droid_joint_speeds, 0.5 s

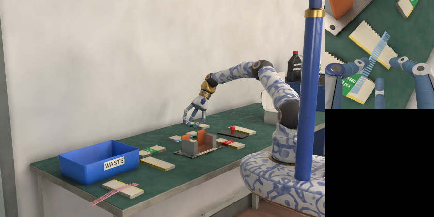R joints 42 62 42 59 -3 70 -31, 650 -101 899, 12 55 -83, 95 17 25, 44, tips 0 -30 147, 26 15 147, -26 15 147. Torso joints 491. Base. Camera -591 1356 1387, 68 -70 -21, -71 -70 -1

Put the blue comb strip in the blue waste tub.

[-0.10, 0.28, 0.01, -0.51, -0.10, 0.42, -0.42, 0.69, 0.000, 0.000, 0.000, 0.000, 0.000, 0.000, 0.000, 0.000, 0.000, 0.000, 0.000, 0.000, 0.000]
